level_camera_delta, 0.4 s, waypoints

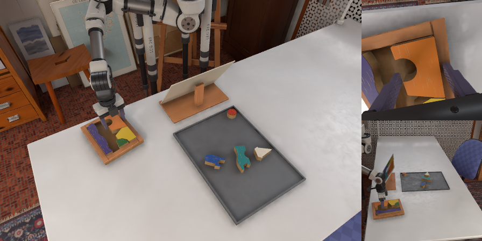R -288 814 681, 1 100 0, 78 0 62, 72. Base. Camera 852, -1 77 64, 100 1 0

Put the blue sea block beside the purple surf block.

R500488500500494500497 B500500500
